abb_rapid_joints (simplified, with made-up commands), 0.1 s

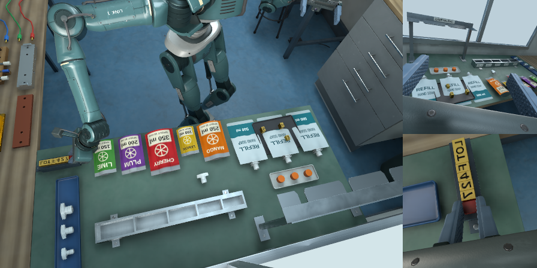R joints 81 123 -121 93 -130 64 120, 5 -743 52, -38 -49 -78, -79 61 0, 19. L joints 9 30 11 135 -86 66 -26, 389 137 342, 42 -90 -7, -90 -43 2, 110. Torso joints 435. Base. Camera 491 -722 879, -22 38 -90, 78 63 8
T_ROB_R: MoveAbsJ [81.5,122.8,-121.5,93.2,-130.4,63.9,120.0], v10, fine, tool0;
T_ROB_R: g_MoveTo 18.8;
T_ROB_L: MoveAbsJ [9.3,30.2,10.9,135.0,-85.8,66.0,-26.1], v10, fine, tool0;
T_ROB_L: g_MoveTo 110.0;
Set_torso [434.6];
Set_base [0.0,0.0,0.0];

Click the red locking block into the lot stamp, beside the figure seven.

T_ROB_R: MoveAbsJ [81.4,123.0,-121.1,93.3,-130.4,64.1,119.8], v20, fine, tool0;
T_ROB_R: g_MoveTo 49.8;
T_ROB_L: MoveAbsJ [9.1,30.1,11.0,134.9,-85.6,66.1,-26.4], v10, fine, tool0;
